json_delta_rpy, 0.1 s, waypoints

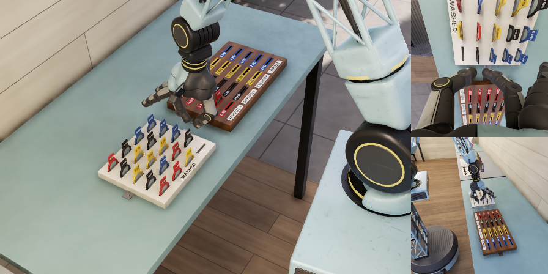R 555 -174 88, 11 -2 -99, 98 -14 11, 10, tips 0 -18 175, 30 124 157, 0 16 178, -30 124 157. Camera 69 738 996, 32 -65 -69, -91 -41 -4

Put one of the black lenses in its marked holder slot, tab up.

{"arm": {"position": {"x": 1.2, "y": 19.1, "z": -10.7}, "rotation": {"roll": 0.4, "pitch": -0.3, "yaw": 0.1}, "grip": 0.07, "thumb": {"thumb_x": 0.0, "thumb_y": -0.2, "thumb_z": 0.0}, "index": {"index_x": 0.0, "index_y": -0.4, "index_z": 0.5}, "middle": {"middle_x": 0.0, "middle_y": -0.1, "middle_z": -0.1}, "ring": {"ring_x": 0.0, "ring_y": -0.4, "ring_z": 0.5}}}
